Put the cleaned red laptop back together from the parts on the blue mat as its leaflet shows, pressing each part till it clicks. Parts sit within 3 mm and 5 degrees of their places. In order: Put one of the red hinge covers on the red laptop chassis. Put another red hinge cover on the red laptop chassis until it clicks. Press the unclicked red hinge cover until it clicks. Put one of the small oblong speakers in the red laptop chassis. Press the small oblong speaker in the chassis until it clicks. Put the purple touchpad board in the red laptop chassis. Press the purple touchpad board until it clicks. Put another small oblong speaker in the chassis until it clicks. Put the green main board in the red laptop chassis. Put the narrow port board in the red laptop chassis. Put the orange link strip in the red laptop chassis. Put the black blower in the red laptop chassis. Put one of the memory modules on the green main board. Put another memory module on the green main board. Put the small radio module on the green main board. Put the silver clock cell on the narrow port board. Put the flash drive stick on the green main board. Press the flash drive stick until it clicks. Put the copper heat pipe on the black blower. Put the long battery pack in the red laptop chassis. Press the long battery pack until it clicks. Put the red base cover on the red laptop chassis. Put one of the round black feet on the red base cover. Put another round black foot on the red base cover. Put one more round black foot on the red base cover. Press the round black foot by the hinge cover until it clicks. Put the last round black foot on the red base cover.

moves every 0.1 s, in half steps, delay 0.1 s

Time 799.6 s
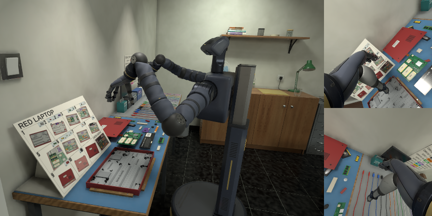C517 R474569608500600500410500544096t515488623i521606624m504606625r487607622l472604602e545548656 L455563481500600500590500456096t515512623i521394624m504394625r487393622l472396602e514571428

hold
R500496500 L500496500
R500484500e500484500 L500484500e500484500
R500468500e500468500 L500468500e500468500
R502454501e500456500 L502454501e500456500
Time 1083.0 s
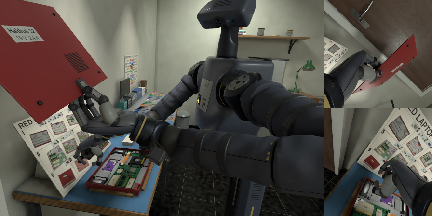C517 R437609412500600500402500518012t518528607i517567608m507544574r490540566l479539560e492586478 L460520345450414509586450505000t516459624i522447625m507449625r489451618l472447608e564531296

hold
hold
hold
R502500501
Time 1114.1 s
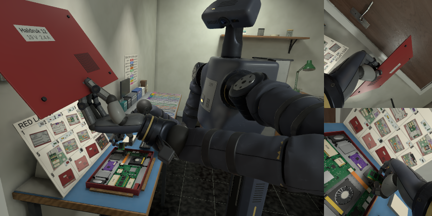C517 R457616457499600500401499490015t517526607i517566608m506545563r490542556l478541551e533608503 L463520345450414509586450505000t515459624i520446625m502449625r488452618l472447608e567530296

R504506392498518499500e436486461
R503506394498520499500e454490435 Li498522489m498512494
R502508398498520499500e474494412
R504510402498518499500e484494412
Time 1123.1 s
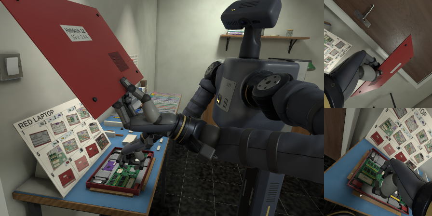C517 R477616418499600500401499516012t518527606i517567608m506543574r490540566l478539560e529600483 L483519347450414509587451505000t516459624i520447625m504450625r489453617l472447608e584530298

hold
hold
hold
hold
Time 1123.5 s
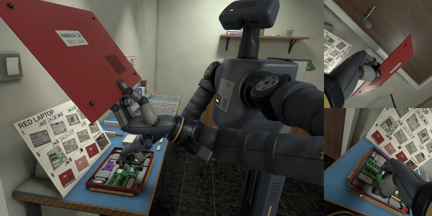C517 R474617418501600500401501516012t518527606i517567608m506543574r490540566l478539560e529600483 L479520347449414509586450505000t516459624i520447625m504450625r489453617l472447608e584530298

hold
hold
hold
hold
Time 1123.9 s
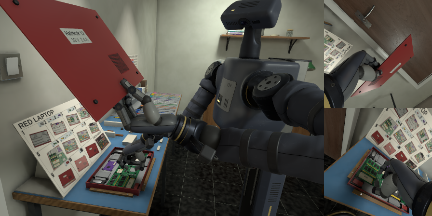C517 R475617418500600500401500516012t518527606i517567608m506543574r490540566l478539560e529600483 L480520347450414509586450505000t516459624i520447625m504450625r489453617l472447608e584530298

hold
R501490518t499496500i499504500
R498484539497500500500 Lt500462478i499523488
R498486562
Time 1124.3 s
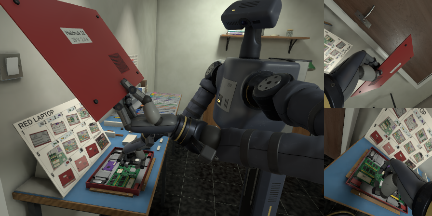C517 R475615422500600499401500516017t517525606i517570608m506544574r490540566l478539560e529601486 L480520347450414509586450505000t516459624i520447625m504450625r489453617l472447608e584530298

R501488581497500500500i500501500
R503490595494500501500
R504490601e523504588
R506494600497500500500e528498592
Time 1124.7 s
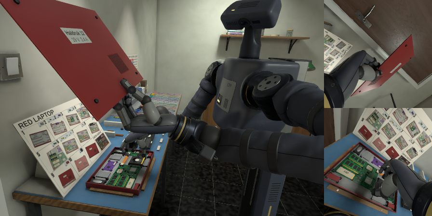C517 R474613441500600496401500516018t517524606i517571608m506544574r490540566l478539560e533602503 L480520347450414509586450505000t515459624i521447625m504450625r489452617l472447608e584530298

R509496600494502501500e536496591
R512496603494502501500
R515496602496500502500
R519498600496500502500
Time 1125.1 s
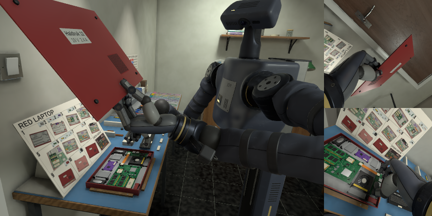C517 R476612464499600492401500516018t517524606i517571608m506544574r490540566l478539560e542601524 L480520347450414509586450505000t515459624i521447625m504450625r489452617l472447608e584530298

R522500600496500499500 Lt500462477r500501500
R523502601496500499500
R525504599494500501500
R529504597496502502500e582440588
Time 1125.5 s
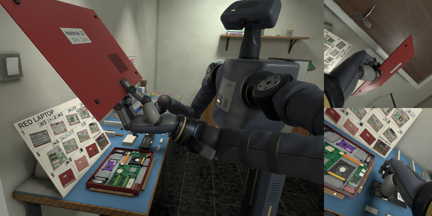C517 R480612486499599488401501516018t517524606i517571608m506544574r490540566l478539560e557593544 L480520347450414509586450505000t515459624i521447625m504450625r488452618l472447608e584530298

R534502597496502502500e585428583
R536504595494500501500e591422572
R537506594494500501500e593422556
R540506593e595428537
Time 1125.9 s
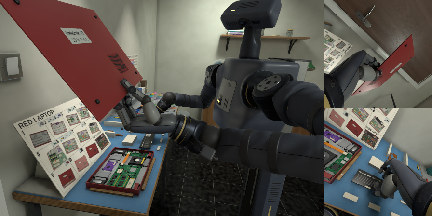C517 R486613505498599484401500516018t517524606i517571608m506544574r490540566l478539560e571580557 L480520347450414509586450505000t515459624i521447625m504450625r488452618l472447608e584530298

R542506593497500500500e597442514
R545510592494500501500e598454497
R548512592e592466485
R551512592497502500500e588494464
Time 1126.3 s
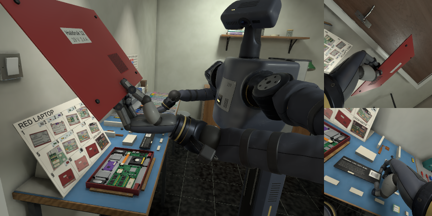C517 R495615525497598480401500516018t517524606i517571608m506544574r490540566l478539560e593567562 L480520347450414509586450505000t515459624i521447625m504450625r488452618l472447608e584530298

R552514590496502502500e580522445
R552520583e566536437
R551524574497500500500e546544437
R541528559e527546442
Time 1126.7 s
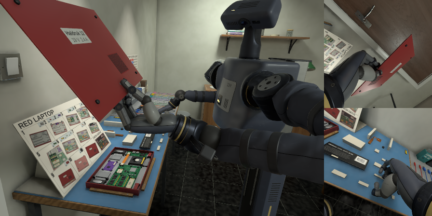C517 R507619546496597477402500517018t517524606i517571608m506544574r490540566l478539560e613572549 L480520347450414509586450505000t515459624i521447625m504450625r488452618l472447608e584531298

R528530542498500499500e513534460
R516528522
R507524508
R502514501500500500500
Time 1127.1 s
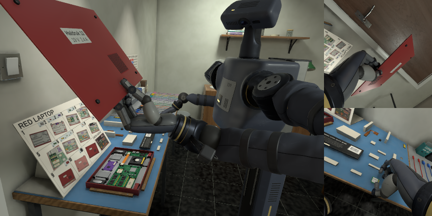C517 R511625552496597476401500517018t517524606i517571608m506544574r490540566l478539560e614577544 L480520347450414509586450505000t515459624i521447625m504450625r488452618l472447608e584530298

hold
R500500500
hold
hold
R503510500500498500500
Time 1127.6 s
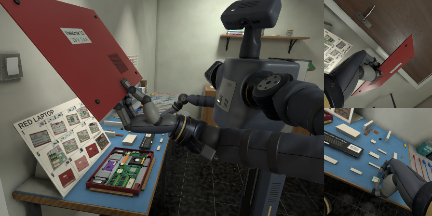C517 R511625552496597476402500517018t517524606i517571608m506544574r490540566l478539560e614577543 L480520347450414509586450505000t515459624i521447625m504450625r488452618l472447608e584530298

R503520500500496500500
R501522498
R500516500
R500508500
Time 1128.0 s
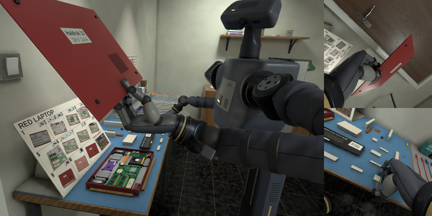C517 R511629552496597476401500516018t517524606i517571608m506544574r490540566l478539560e614578543 L480520347450414509586450505000t515459624i521447625m504450625r488452618l472447608e584530298

hold
hold
Rt501504500i501496500
Rt501505500i501495500
Ri501495500
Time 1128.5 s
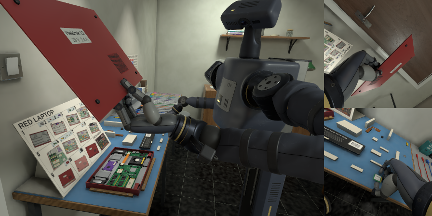C517 R511630552496597476401500516015t517525606i517568608m506544574r490540566l478539560e614578543 L480520347450414509586450505000t515459624i521447625m504450625r488452618l472447608e584530298

Ri500495500
Rt500501500i500495500
Rt500501500i500495500
Rt500503500i501495500
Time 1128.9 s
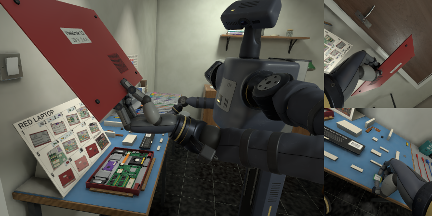C517 R511630552496597476401500516009t518529606i518563608m506544574r490540566l478539560e614578543 L480520347450414509586450505000t515459624i521447625m504450625r488452618l472447608e584530298

Rt500500499i500499499
Rt500503499i501497498m500500498r500500498l501500499
Rt500504498i500496497m500500497r500500497l501500497
Rm500500497
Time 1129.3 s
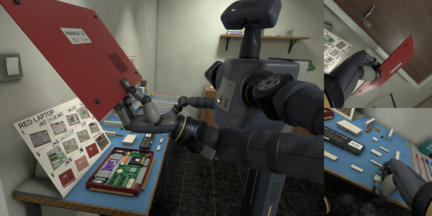C517 R511630552496597476401500516008t517529606i518561608m507544573r490540565l479539559e614578543 L480520347450414509586450505000t515459624i521447625m504450625r488452618l472447608e584530298

Rt501505498i501495498m500500497r500500497l501500497
Ri501494498m500500497r500500497
Rt500504498m500500497l500500498
Rm500500497r500500497l500500498
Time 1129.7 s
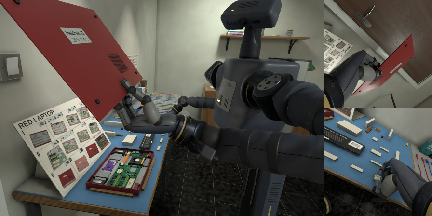C517 R511630552496597476401500516007t518530607i518561608m507544570r490540562l479539556e614578543 L480520347450414509586450505000t515459624i521447625m504450625r488452618l472447608e584530298

R500500500
R500490500m500500497r500501497l500501498
R498478496
R489470479m500500497r500501498l500501498
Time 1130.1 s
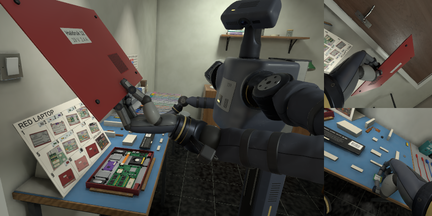C517 R511628552496597476401500515007t517530607i518561608m507544566r490541559l479540553e614577543 L480520347450414509586450505000t515459624i521447625m504450625r488452618l472447608e584530298

R480468457
R470472434
R462478415m500501499r500501499l500501499
R456484406
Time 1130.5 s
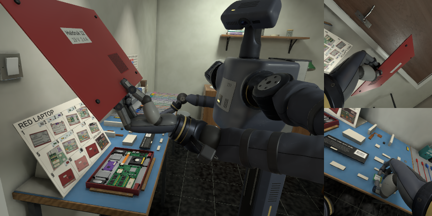C517 R506622540496597476401500516007t517530607i518561608m507544564r490541557l478541552e611580543 L480520347450414509586450505000t515459624i521447625m504450625r488452618l472447608e584530298

R454486405
R454488402r499501499
R454490402
R456494403
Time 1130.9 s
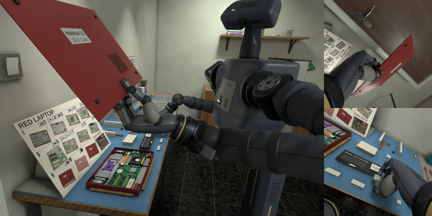C517 R497619518496597476401500516007t517530607i518561608m507545563r490542556l478542551e598590541 L480520347450414509586450505000t515459624i521447625m504450625r488452618l472447608e584530298

R456494403
R456494403
R454496402
R453498404e423548436
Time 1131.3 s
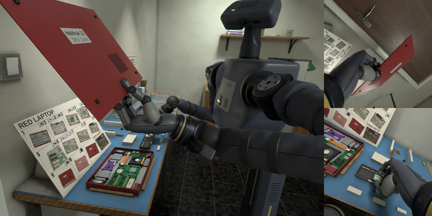C517 R489618499496597476401500516007t517530607i518561608m507545563r490542556l478542551e586598535 L480520347450414509586450505000t515459624i521447625m504450625r488452618l472447608e584530298

R456498403e425542430
R456500403i501495498m500500501
R456500403r500500501l501500501
R456500403499502502500
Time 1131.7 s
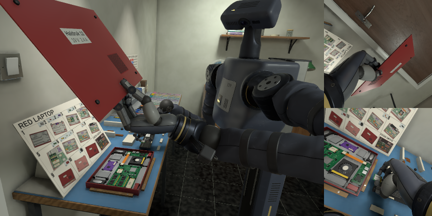C517 R478618475497597476401500516007t517530607i518561608m507545563r490542556l478542551e565608516 L480520347450414509586450505000t515459624i521447625m504450625r488452618l472447608e584530298

R456502403e433506443
R456504403m500500502r500500501l500499501e419492474
R454506405e416486478
R456508406e417482477
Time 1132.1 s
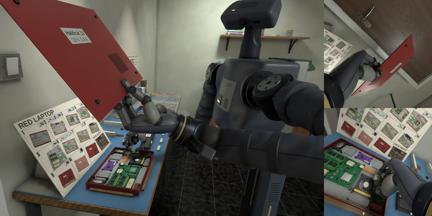C517 R470618455496597476401500517007t517530607i518561609m507545564r490542557l478541552e553609507 L480520347450414509586450505000t515459624i521447625m504450625r488452618l472447608e584530298

R461510410e416476481
R464512425e426472489
R471514443e440474492
R486518466e466482499 Lt499462477i498522489m501513493
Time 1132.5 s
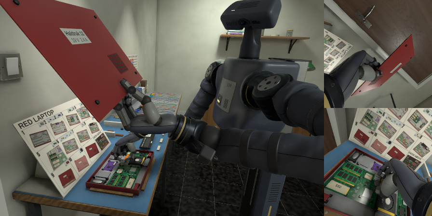C517 R461621434496597477401500517007t517530607i518561609m507545566r490542558l478541553e533602502 L480520347450414509586450505000t515459624i521447625m504450625r488452618l472447608e584530298

R495522486e488492506
Re497496508 Lm501512493
R502504501 Li497521489m499510495
Lm500512493
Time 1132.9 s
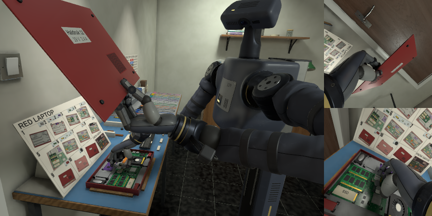C517 R460624431496597476401500517007t517530607i518561609m507545566r490542558l478541553e531601502 L480520347450414509586450505000t515459624i522447625m503449625r488452618l472447608e584530298

Lm503515491
Lm500512493
Li497520489m499511494
hold
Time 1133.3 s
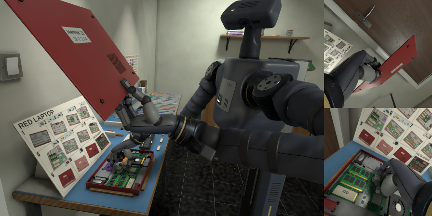C517 R460625431496597476401500517007t517530607i518561609m507545566r490542558l478541553e531601503 L480520347450414509586450505000t515459624i522447625m505449625r488451618l472447608e584530298

hold
R500500500503502500500 Lt500462477m502514492
R500502500504502498500
R500502500506502499500 Lm502515491
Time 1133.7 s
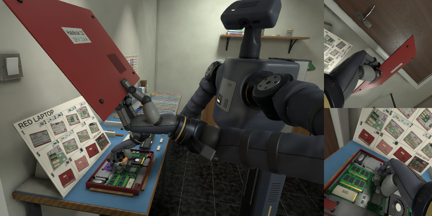C517 R460625431496597477402500517007t517530607i518561609m507545566r490542558l478541553e530601502 L480520347450414509586450505000t515459624i522447625m502449625r488451618l472447608e584530298

R502504501506504499500
R502502501506504499500
R500502500506504499500 Lm500511494
R500504500506502499500
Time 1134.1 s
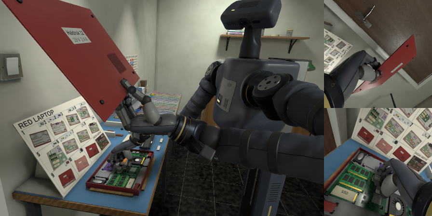C517 R460625431496598482402499520007t517530607i518561609m507545566r490542558l478541553e530601500 L480520347450414509586450505000t515459624i522447625m506449625r488451618l472447608e584530298

R501506498504502498500
R500508500 Lm499510495
R500510500
hold
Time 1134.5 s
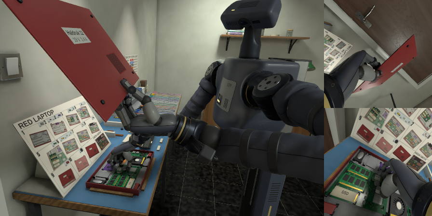C517 R460627431496599484402500521007t517530607i518561609m507545566r490542558l478541553e530601499 L480520347450414509586450505000t515459624i522447625m507449626r488451618l472447608e584530298

hold
hold
hold
hold
Rt500502498i500498499 Lt501462477m498511494r500504498
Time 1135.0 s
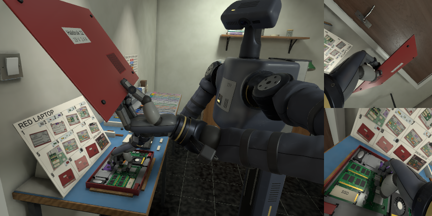C517 R460628431496599484402500521007t517530607i518561609m507545566r490542558l478541553e530601499 L480520347450414509586450505000t515459624i522447625m507449626r488451618l472447608e584530298

Rt500499500i500499500
Rt500498500i500502500 Lm500512493
Rt500497500i500503500 Lm502515492r501503499
Rt500496500i500505500 Lm501513493
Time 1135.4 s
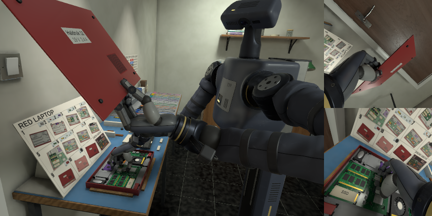C517 R460628431496599484402500521010t517528607i518563608m507545566r490542558l478541553e530601499 L480520347450414509586450505000t516459624i522447624m508449625r488452618l472447608e584530298

Rt499496500i499507500m500499502r500500502l500500502 Li498520490m497509495r501503498
Ri499505499m500499505l500500503 Lm500512493
Rt500499499m500500506r500497504l500500503 Lm502514492
Rm500500505r500498504l500500503 Li499522488
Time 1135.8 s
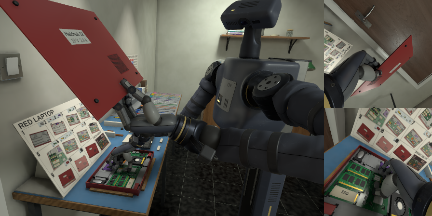C517 R460628431496599484402500521016t517525607i517569608m507544570r490541560l478541555e530601499 L480520347450414509586450505000t515459624i520446625m504449625r488453617l472447608e584530298

Rm500500504r500498504 Li500523488m501513493r500501499
R502496501t500501500i500499500 Li499522489m499511494
R502488501r500500502l501500501
R500486500 Lm502513492
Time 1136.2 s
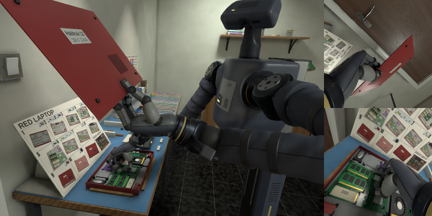C517 R460626431496599484402500521016t517525606i517568608m507544574r490539564l478541557e530601499 L480520347450414509586450505000t514459624i521446625m502449625r488452617l472447608e584530298

Rr500501502 Lm504515491
Rl500499501
hold
Lm503514492r500501500
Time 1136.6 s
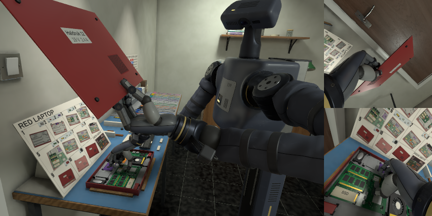C517 R460626431496599484402500521015t517526606i517568608m507544574r490540566l478540558e529601499 L480520347450414509586450505000t514459624i521447625m503450625r488452617l472447608e584530298

R502500501503500500500t501505500i501495500l501499501
R502498501507500498500
R500496500510500497500t500504500i500495500
R501498498512500497500t500502500i500495500
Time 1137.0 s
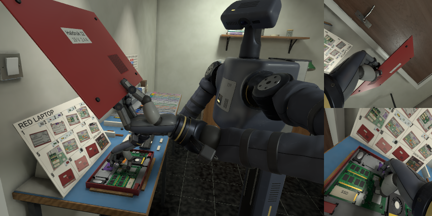C517 R460625431498599488402500521008t518530606i518563608m507544574r490540566l479539559e528600497 L480520347450414509586450505000t514459624i521447625m502450625r488452618l472447608e584530298

R501498498514500498500i501495500
R500500500512500497500t500502500i501495500
R500500500511500496500t500503500i501495500
R501500498508500499500t500504500i500495500
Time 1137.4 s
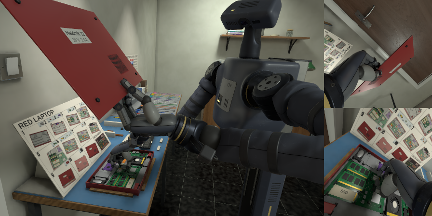C517 R461625431499600497402500521004t518532607i519558608m507544574r490540566l479539559e526599495 L480520347450414509586450505000t514459624i521447625m502450625r488452618l472447608e584530298

R501502498506500499500t500504500i500495500
R500506500t500503500i500495500
R500510500t500503500
R502512501t500503500
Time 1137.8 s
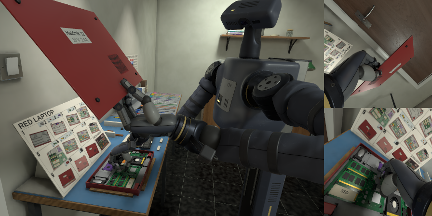C517 R461627431500600500402500521000t518537607i519552608m507544574r490540566l479539559e525599493 L480520347450414509586450505000t514459624i521447625m502450625r488452618l472447608e584530298

R502510501t500503500
R502512501t500504500
R502516501t500505500
R500520503
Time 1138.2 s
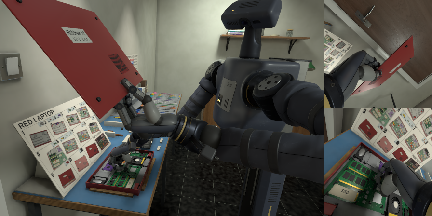C517 R461627431499600500402499521000t517540606i519552608m507544574r490540566l479539559e526599493 L481519347450414509586450505000t514459624i521447625m502450625r488452618l472447608e584530298

R500520503t501508495i502491495m500500499r500500498l500500499
Rt503517488i504483488m500500497r500500497l500500498
Rt504523482i505478482l501500497
Rm500500497r500500497
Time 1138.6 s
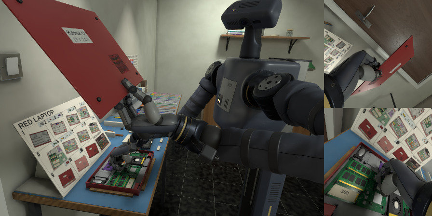C517 R460628431499600500402499521000t518541605i520551606m507544571r490540564l479539557e526599494 L481520347450414509586450505000t514459624i521447625m502450625r488452618l472447608e584530298

Rm500500497r500500497l501501497
R502506504t503520486i504482486r500500498l500500499
R501490508500500500500t501506495i501495495m500500501r500500501l500500501
R501476531500504500500t500490501i498512500r500501503
R503470565500510500500t500484502i498518501m499501503r500501503l500500502e502498547
